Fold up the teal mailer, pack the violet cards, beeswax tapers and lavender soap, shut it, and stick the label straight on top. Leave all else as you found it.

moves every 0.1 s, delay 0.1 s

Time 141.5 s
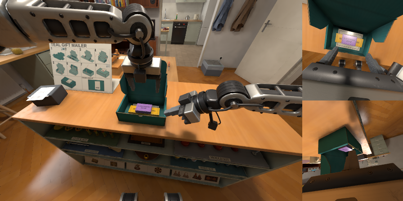C542 R515583315427563527465499406000e620535272 L496558333503597526599500486085e425505297 E500542

R476531500503494508500 L505453539
R477526508501498504500e483517521 L506466547
R485517511500500502500e485510517 L507485549
R493509513500500501500e491499512 L506500547
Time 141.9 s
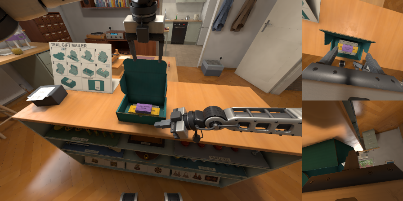C542 R505596314417551522475500403000e615545278 L498536350503597525599500486085e438500297 E500542

R498505511e493495509 L505513539
R499502506 L502526521
L500530506
L499520501
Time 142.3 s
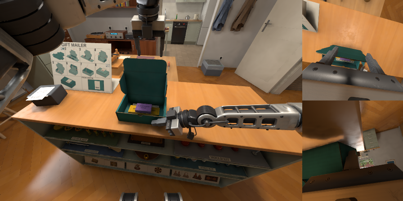C542 R503598318416550522475500403000e611544282 L500541365503597525599500486085e450505300 E500542

L499508501
hold
hold
hold
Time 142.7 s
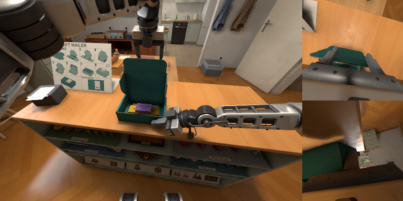C542 R503598318416550522475500403000e612544282 L500546365503597526599500487085e448507301 E500542

hold
hold
R500500499 L501500499
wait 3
L498500483
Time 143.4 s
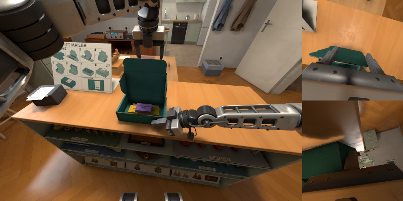C542 R503598318416550522475500403000e612545282 L500546365503597526599500487085e448507301 E500542

L495501465e467488494
L493503458
L493506459
L494510460
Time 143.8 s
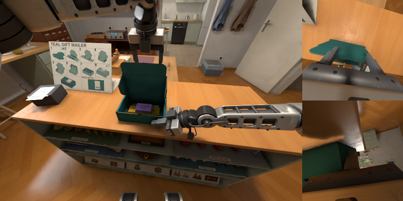C542 R503598318416550522475500403000e612545282 L498547351503596527599500487085e437503299 E500542

L495513460
L495517462
L495521464
L495524466
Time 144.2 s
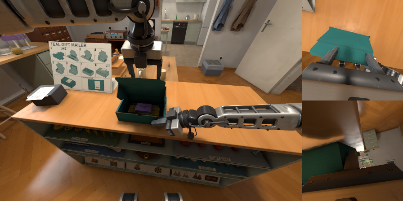C542 R503598318416550522475500403000e612545281 L496553334503596527599500487085e427502296 E500542

L496526468
L496529470e492504499
L496531473
L496533476
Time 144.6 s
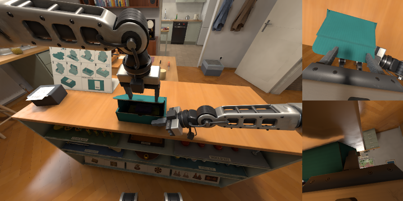C542 R503598318416550522475500403000e612545281 L494565320503596526599500487085e421504295 E500542

R503500499 L497533479
R515500495501499501500e512500486 L499523487
R527499491501498501500e521508471 L500511495
R533498490500498501500e524515461 L500507498
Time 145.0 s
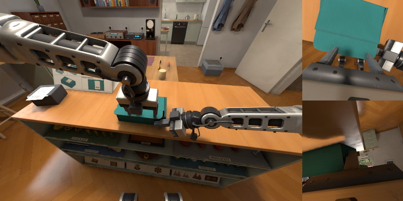C542 R508598316416550521475500403000e614544279 L493577313503596526599500487085e421509297 E500542

R539498492500497501500 L500508498
R544498498500496501500 L500509499
R533497522501495501500 L500509498
R517497548501495502500 L499510498
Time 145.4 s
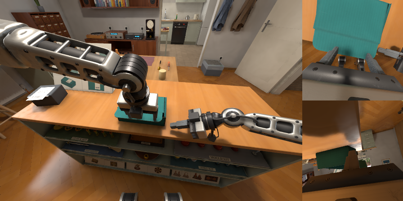C542 R525597315414549517480500402000e624549262 L493580312503597526599500487085e421510298 E500542

R508498560500496502500 L499510499
R507498562500497501500 L499510499
R508498561501497501500 L500509498
R507499559500497501500e466505539 L500509498
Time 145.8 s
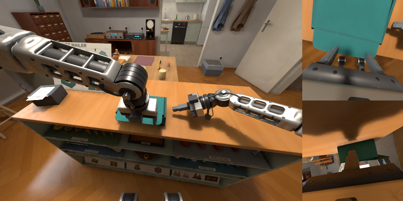C542 R529596341412546512486500401000e616555272 L493585311503597526599500487085e421512298 E500542

R495500549500496500500 L500510498
R480502537501496500500 L499510498
R465504521500496500500 L499512501
R456505507500496500500 L500515505
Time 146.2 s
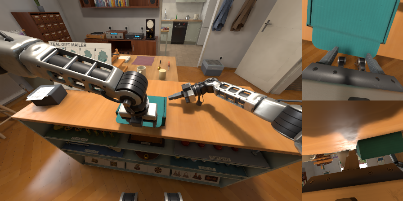C542 R524596360411544506493500400000e599557289 L493589310503597526599500487085e422515299 E500542

R458506498501496500500 L501516508
R468505493500497500500 L501516511
R483503495500499500500 L501518509
R494501498 L501520506
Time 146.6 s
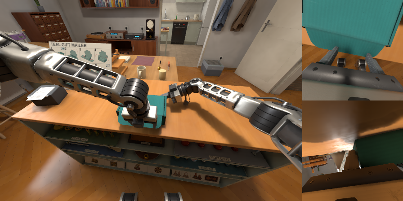C542 R509598359410544501498500400000e588559295 L493595314503596526599500487085e423518301 E500542

L501522503e505508503
L500523503e503509503
L499519504
hold
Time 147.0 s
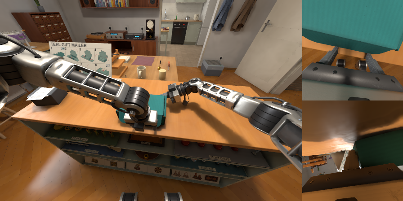C542 R508598359410544502498500400000e588559295 L493602314503597526599500486085e424521302 E500542

L500492503
L500478502
L501473504
R499500498 L501473505
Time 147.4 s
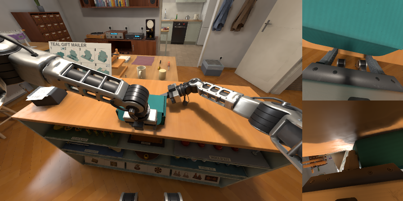C542 R508598359410544502498500400000e588559295 L493598314503597525599500486085e424520301 E500542

L501474507
L501476510
L502483514
L503491518
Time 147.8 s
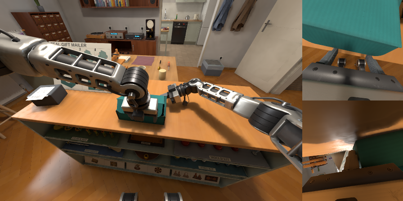C542 R508598359410544502498500400000e588559295 L494588317503597525599500486085e422515300 E500542

L503497520
L503501519
L502506513
R500498499 L501511506
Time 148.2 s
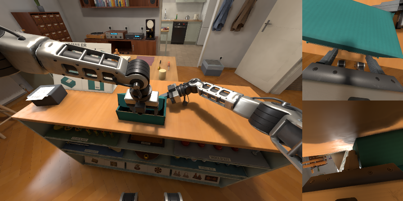C542 R508598359410544501498500400000e588559295 L495587324503597525599500486085e424516300 E500542

R500486503500503500500 L500509502
R500469507500506500500
R500460499500506500500
R498459486500505500500
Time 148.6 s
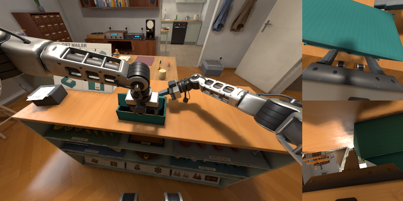C542 R508589361411544507493500400000e590556295 L495589325504596526599500486084e424517301 E500542

R496460479500503499500e525474491
R494461476499502499500
R494473473499502499500
R495489471500502498500
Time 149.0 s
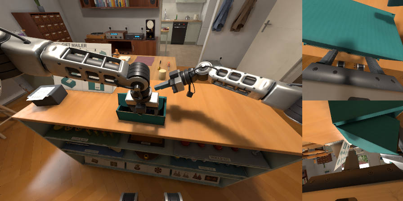C542 R505572351412545511488500401000e601546291 L495589325504596526599500486084e424517301 E500542

R496503473500501498500
R496512476499500498500
R497516481499499498500
R498517484499499498500
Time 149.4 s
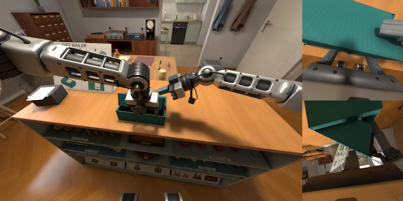C542 R504573340413548513485501401000e607542287 L495589325504596526599500486084e424517301 E500542

R498519485499499498500
R498516489499499498500
R499511494
hold
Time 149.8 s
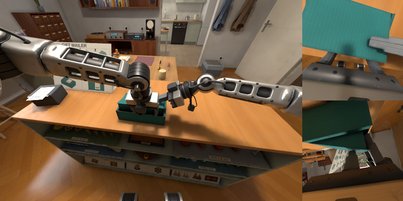C542 R503579335414550513486501401000e608543286 L495589325504597526599500485085e424517301 E500542

hold
R500504500
hold
L499505502
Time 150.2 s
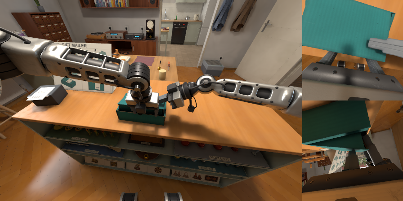C542 R503579334414550512486500401000e608543286 L495589325504597526599500485085e424517301 E500542

L498501497
R500503500 L497495490
R499505498500500499500 L497491481
R499508494500500498500 L497488474
